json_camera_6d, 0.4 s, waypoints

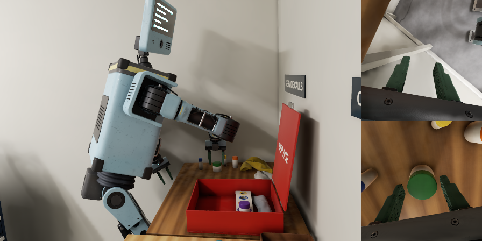R 196 226 1533, 7 98 17, 98 -4 -19, 58. L -75 338 1603, 47 88 7, -87 48 -13, 39. Base. Camera 1285, -6 -99 -16
{"right": {"position": [0.196, 0.226, 1.533], "rotation": [0.181, -0.176, 0.967, 0.981, -0.040, -0.191], "gripper": 0.058}, "left": {"position": [-0.075, 0.338, 1.603], "rotation": [0.147, 0.000, -0.989, -0.870, 0.476, -0.129], "gripper": 0.039}, "base": [0.000, 0.000, 0.000]}

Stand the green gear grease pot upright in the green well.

{"right": {"position": [0.197, 0.235, 1.534], "rotation": [0.181, -0.177, 0.967, 0.981, -0.041, -0.191], "gripper": 0.058}, "left": {"position": [-0.075, 0.338, 1.603], "rotation": [0.146, -0.001, -0.989, -0.869, 0.477, -0.129], "gripper": 0.039}, "base": [0.000, 0.000, 0.000]}
